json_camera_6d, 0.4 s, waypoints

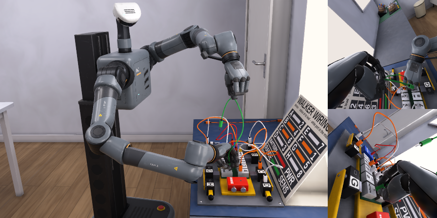R 243 211 1144, 56 72 42, 39 -67 63, 0, tips 15 40 122, 25 59 126, 6 48 122, -13 47 120. L 253 -36 1105, 5 95 30, -29 -27 92, 0, tips 17 -38 108, 24 -49 109, 6 -45 63, -14 -43 56. Base. Camera 623, -5 -95 -30
{"right": {"position": [0.243, 0.211, 1.144], "rotation": [-0.733, 0.182, 0.656, 0.393, -0.673, 0.626], "gripper": 0.000, "thumb": [0.015, 0.040, 0.122], "index": [0.025, 0.059, 0.126], "middle": [0.006, 0.048, 0.122], "ring": [-0.013, 0.047, 0.120]}, "left": {"position": [0.253, -0.036, 1.105], "rotation": [-0.955, 0.130, -0.266, -0.292, -0.270, 0.917], "gripper": 0.000, "thumb": [0.017, -0.038, 0.108], "index": [0.024, -0.049, 0.109], "middle": [0.006, -0.045, 0.063], "ring": [-0.014, -0.043, 0.056]}, "base": [0.000, 0.000, 0.000]}

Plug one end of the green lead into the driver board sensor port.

{"right": {"position": [0.243, 0.220, 1.145], "rotation": [-0.733, 0.181, 0.656, 0.393, -0.674, 0.626], "gripper": 0.000, "thumb": [0.021, 0.067, 0.109], "index": [0.022, 0.034, 0.115], "middle": [0.006, 0.043, 0.119], "ring": [-0.013, 0.047, 0.120]}, "left": {"position": [0.254, -0.035, 1.105], "rotation": [-0.955, 0.129, -0.266, -0.292, -0.271, 0.917], "gripper": 0.000, "thumb": [0.019, -0.049, 0.102], "index": [0.023, -0.039, 0.102], "middle": [0.006, -0.045, 0.064], "ring": [-0.013, -0.043, 0.056]}, "base": [0.000, 0.000, -0.001]}
